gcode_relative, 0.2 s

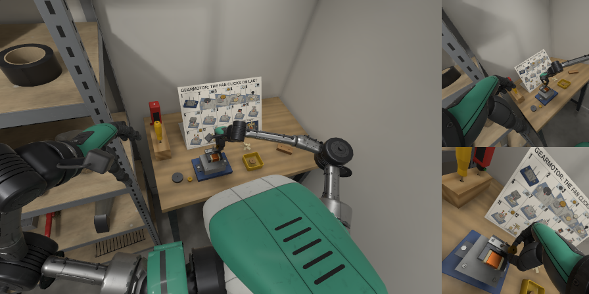R 548 -37 112, -3 1 -100, 99 12 -3, 8, tips 16 31 124, 16 62 125, 7 45 63, -10 43 56, -22 41 51. L 277 253 457, 14 -37 -92, -96 17 -21, 90, tips 15 6 125, 21 -99 125, 4 -100 125, -12 -100 122, -28 -99 105. Base. Camera -21 163 850, 59 -22 -77, -22 -97 11

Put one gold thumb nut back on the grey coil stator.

T1 G91 G1 X0.0 Y0.0 Z0.0 A0.0 B0.0 C0.0 S8.5
T1 M100 (thumb) -1.0 -13.0 3.4
T1 M100 (index) -1.7 12.8 3.6
T2 G91 G1 X0.0 Y0.0 Z0.0 A0.0 B0.0 C0.0 S90.3
